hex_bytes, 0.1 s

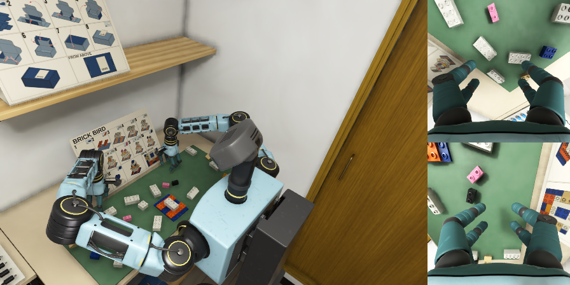R -93 938 1048, 0 100 0, -78 0 63, 41, tips 18 -29 131, 19 28 131, -19 28 131, -19 -29 131. L -327 894 733, 0 100 0, 10 0 -100, 72, tips 19 44 131, 19 -44 131, -19 -44 131, -19 44 132. Base. Camera 1027, 8 59 80, 99 -14 0

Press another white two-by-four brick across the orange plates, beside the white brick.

800800800800800800A2A8008008008008008008008008008008008008017C48517FF80F8E4580800800800800800800800800800800800800800800800
